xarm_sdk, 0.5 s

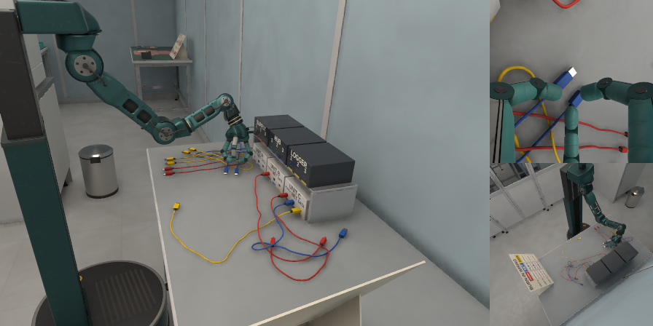R 545 -155 39, -36 -46 -81, -93 21 29, 26, tips 0 -22 137, 18 11 136, -18 11 137. Base. Camera -51 -1184 596, 48 77 -42, 86 -52 3
arm.set_servo_cartesian([544.8, -154.8, 39.0, 160.4, -30.2, -92.5])
arm.set_gripper_position(150)
arm.move_thumb(0.0, -21.5, 136.5)
arm.move_index(18.2, 10.5, 136.4)
arm.move_middle(-18.5, 10.7, 136.7)
base.move(0.0, 0.0, 0.0)

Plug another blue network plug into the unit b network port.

arm.set_servo_cartesian([546.1, -153.9, 38.5, 160.4, -30.2, -92.5])
arm.set_gripper_position(149)
arm.move_thumb(0.0, -21.3, 137.0)
arm.move_index(17.9, 10.5, 136.6)
arm.move_middle(-18.0, 10.5, 136.4)
base.move(0.3, 0.0, 0.0)
